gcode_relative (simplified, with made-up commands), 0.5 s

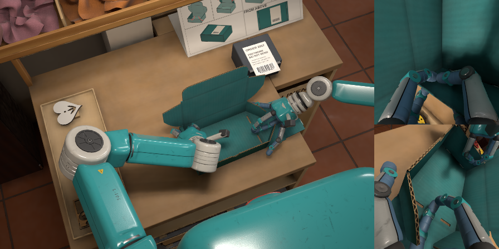R 412 -119 28, -4 85 -53, 100 4 -1, 126, tips 0 -81 118, 6 0 122, 0 93 111, -3 0 122. L 455 82 45, 65 3 -76, -51 -73 -46, 15, tips 0 9 115, 7 0 120, 0 -19 120, -18 0 120. Base. Camera -56 225 1168, 43 -13 -89, -33 -94 -2

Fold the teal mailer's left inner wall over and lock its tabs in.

T1 G91 G1 X-0.9 Y0.6 Z0.9
T1 M100 (thumb) 0.0 -3.7 -2.2
T2 G91 G1 X0.0 Y0.0 Z0.0 A0.0 B0.0 C0.0 S0.0
